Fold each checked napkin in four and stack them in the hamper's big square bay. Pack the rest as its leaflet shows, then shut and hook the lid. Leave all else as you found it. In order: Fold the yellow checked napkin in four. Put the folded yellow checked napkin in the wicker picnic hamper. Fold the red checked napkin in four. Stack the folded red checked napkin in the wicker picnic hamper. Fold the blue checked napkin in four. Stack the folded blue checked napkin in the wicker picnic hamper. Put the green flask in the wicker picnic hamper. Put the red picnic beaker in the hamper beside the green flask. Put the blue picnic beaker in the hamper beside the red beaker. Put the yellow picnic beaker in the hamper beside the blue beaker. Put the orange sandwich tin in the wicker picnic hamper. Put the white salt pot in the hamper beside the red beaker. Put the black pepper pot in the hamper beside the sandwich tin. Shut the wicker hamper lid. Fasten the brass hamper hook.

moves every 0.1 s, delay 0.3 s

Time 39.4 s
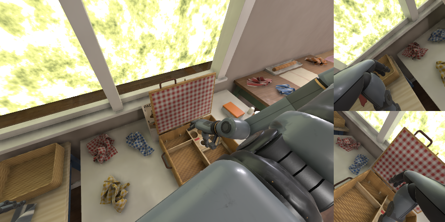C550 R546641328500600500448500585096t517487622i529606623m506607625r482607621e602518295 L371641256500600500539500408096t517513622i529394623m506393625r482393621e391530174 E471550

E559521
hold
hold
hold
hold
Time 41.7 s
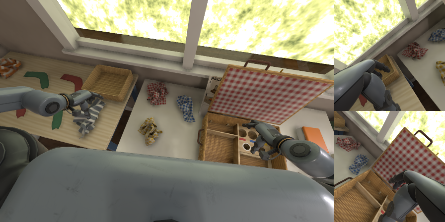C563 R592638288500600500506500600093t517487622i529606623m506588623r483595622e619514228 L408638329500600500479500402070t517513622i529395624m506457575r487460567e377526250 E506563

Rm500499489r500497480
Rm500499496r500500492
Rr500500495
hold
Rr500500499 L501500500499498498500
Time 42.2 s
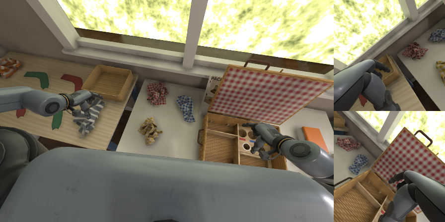C563 R592638288500600500506500600071t517487622i529605624m506545576r487540570e619514228 L408638329500600500479500402070t517513622i529395624m506457575r487460567e377526250 E506563

L502500500499495496500
L503501501498493495500
L504501501497491493500
L505501502496488491500
L506501502495485490500
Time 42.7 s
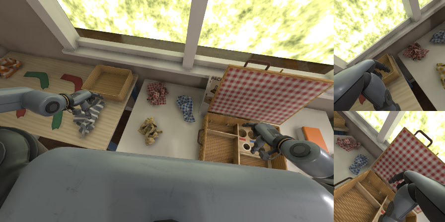C563 R592638288500600500506500600071t517487622i529605624m506543575r487540567e619514228 L408638329504600499484499401070t517513622i529395624m506457575r487460567e377526251 E506563

L506501503495483488500
L507501503494481486500
L508501503493478485500
L509501505492475483500
L509502506492474482500
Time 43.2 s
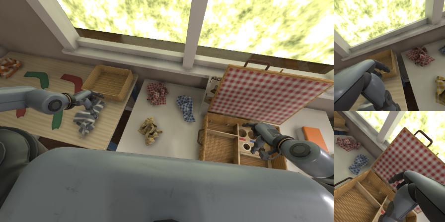C563 R592638288500600500506500600071t517487622i529605624m506543575r487540567e619514228 L412639330525597494510491401070t517513622i529395624m506457575r487460567e376527253 E506563

L508503506491472481500
L508503507490469481500
L508503508489467480500
L507503509489466479500
L506505509488464479500
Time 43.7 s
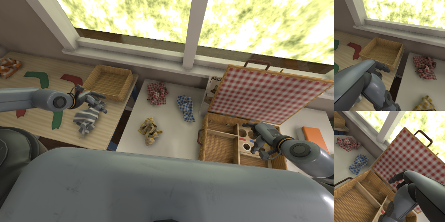C563 R592638288500600500506500600071t517487622i529605624m506543575r487540567e619514228 L418639333558582500549466420070t517513622i529395624m506457575r487460567e376528258 E506563

L505506509487462479500e499508509
L504507508486461478500e499510507
L503509506484460478500e499510507
L503510506484460479500
L502512503483459479500
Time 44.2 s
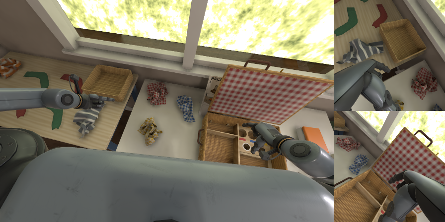C563 R592638288500600500506500600071t517487622i529605624m506543575r487540567e619514228 L423641339576557532565428474070t517513622i529395624m506457575r487460567e376531264 E506563

L502513502483458480500
L503515500482458480500e500512508
L503516497481458480500e500514506
L503516494480458481500e500513505
L504515493480459482500e500511505
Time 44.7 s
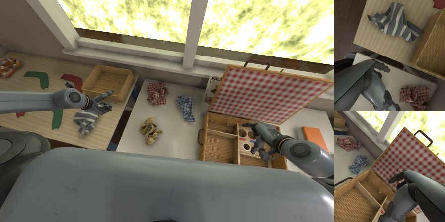C563 R592638288500600500506500600071t517487622i529605624m506543575r487540567e619514228 L424647343555546570524411539070t517513622i529395624m506457575r487460567e377536268 E506563

L506516491480460483500e500511505
L508516490480461484500e500513504
L509515489479463485500e499513502
L510513488479464485500
L511511488480466486500
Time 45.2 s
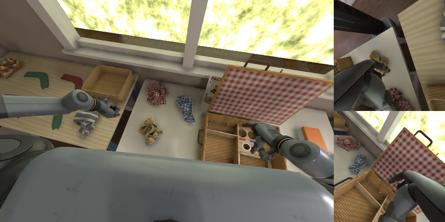C563 R592638288500600500506500600071t517487622i529605624m506543575r487540567e620514228 L425656340517560578459432561070t517513622i529395624m506457575r487460567e377543272 E506563

L511510488481468487500e501511501
L512509489481469488500e500512499
L512507489482471489500e500510499
L512505491483475490500e500511498
L511505492484477491500e500508499
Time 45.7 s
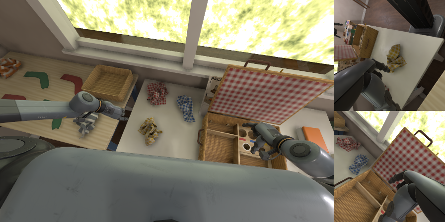C563 R592638288500600500506500600071t517487622i529605624m506543575r487540567e619514228 L430664332491587548408474530070t517513622i529395623m506457575r487460567e377549273 E506563

L511504493486479492500e501507501
L510502494488482493500e500507498
L508502495490485494500e500506498
L507502496491488495500e500505499
L505501497493490496500
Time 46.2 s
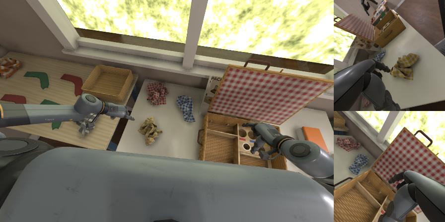C563 R592638288500600500506500600071t517487622i529605624m506543575r487540567e619514228 L436667327492598517400493493070t517513622i529395624m506457575r487460567e377555273 E506563

L504501498495493497500
L502500499497496498500
hold
hold
hold
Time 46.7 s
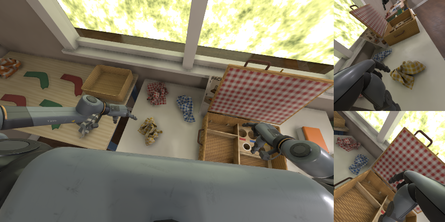C563 R592637288500600500506500600071t517487622i529605624m506543575r487540567e619514228 L440668324500600500404500471070t517513622i529395624m506457575r487460567e377557273 E506563

hold
Re502504493
Re502506489
Re501505490
Re500505491
Re500505491
Re500505491
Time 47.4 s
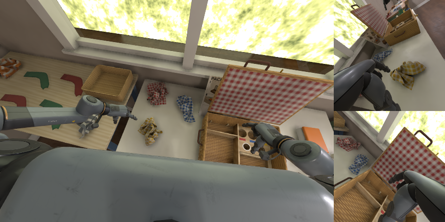C563 R592638288500600500506500600071t517487622i529605624m506543575r487540567e620516226 L440668324500600500404500471070t517513622i529395624m506457575r487460567e377557272 E506563

Re500505491
R500500499e500505491
Re499506491
R496501501t500503501i499492502 L501501500t500497501i499508502
R479503506500498500500t500508502i499486502 L502504499500502500500t500492502i499514502
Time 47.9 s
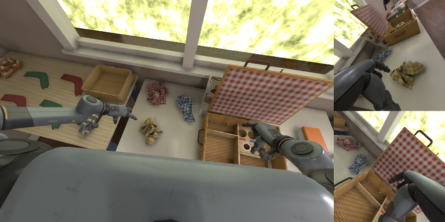C563 R592638288500600500506500600071t517487622i529605624m506543575r487540567e620518221 L440668324500600500404500471070t517513622i529395624m506457575r487460567e377557272 E506563

R465506511500497500500t500512502i499485501 L503507499500503500500t500488502i499515501
R468506511500498500500t500510501i499489500 L502507499500503500500t500490501i499511500
R476505508500499500500t500511500i499490500e509519515 L501506500500502500500t500489500i499510500
R479504506500498500500t500509500i499489500 L501505499500502500500t500491500i499511500
R479504506t500510500i499489500e506512525 L502504498t500490500i499511500
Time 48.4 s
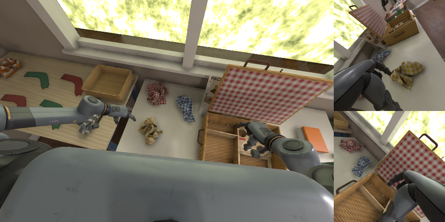C563 R584639291500600501503499600057t517495624i528592625m506543575r487540567e623524224 L440670324500600500404500473056t517505624i528408625m506457575r487460567e378559274 E506563

R473507507500498500500t500510500i499489500e506513543 L503505498500502500500t500490500i499511500
R465510512500497499500t500509500i500494500e505519557 L503508499500503500500t500491500i499511500
R461513513499496499500t500508500i500496500e500528556 L503510500500504500500t500492500i500506500
R459514513500496500500t500508500e497535547 L503510500500504500500t500492500i500505500
R460514512500497500500t500502499i499493498e493540538 L502509499500504500500t500491500e502504503
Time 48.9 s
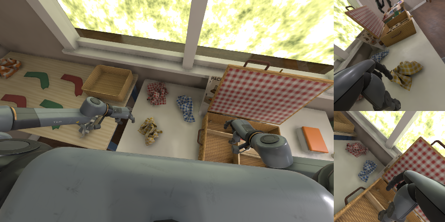C563 R570642295500600501500499600033t517510624i526575625m506543575r487540567e627532239 L441673323500600500403500477033t517490624i526425625m506457575r487460567e379562275 E506563

R461514510500497501500i500499500e490541534 L503509497500504500500t500499499i500505499e504510503
R462515510501497501500t500500499e485537534 L503510497500503500500t500490498i499512497m500500498r500500498e504511503
R463516512501497500500t500511499i499493499m500500498r500500499 L503510498500503500500t500496500i500499500m500499500r500499500
R463516512500496500500t500501501i500501500m500501500r500500501 L503510500500504500500t500494499i500502499m500500499r500500499
R464517512500496500500t500501501i500503500r500500501 L502510500500504500500t500500501i501493501m500500501r500500501
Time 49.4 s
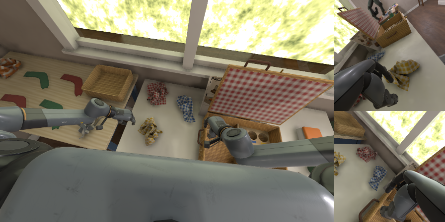C563 R549650301500600500493500600021t517518623i525568624m506543575r487540567e624551264 L443678322500600500401500484017t517478624i525433625m506457575r487460567e380566276 E506563

R466518511m500500501e473526528 L502510499
R467518510500499500500e472523526 L502510498
R467520510500498500500e471524521 L503509498
R467522510e471525516 L503509499
R468524509e470525513 L503510499
